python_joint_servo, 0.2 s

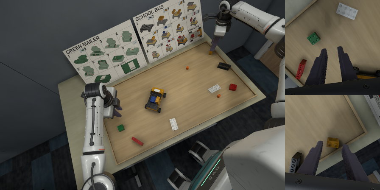R joints 108 68 -113 57 -81 89 -38, 465 -611 77, 0 0 -100, 42 -91 0, 46. L joints 103 4 -100 47 106 -92 -99, 589 60 132, 0 0 -100, 63 -78 0, 25. Torso joints 282. Base. Camera 266 52 811, 39 -19 -90, -72 -67 -17
right.servo_j([1.886, 1.195, -1.971, 0.989, -1.418, 1.545, -0.665])
right.gripper.move(0.046)
left.servo_j([1.801, 0.078, -1.750, 0.827, 1.846, -1.608, -1.724])
left.gripper.move(0.025)
torso.move(0.282)
base.move(0.000, 0.000, 0.000)

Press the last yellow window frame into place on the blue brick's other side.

right.servo_j([1.886, 1.196, -1.971, 0.989, -1.418, 1.545, -0.665])
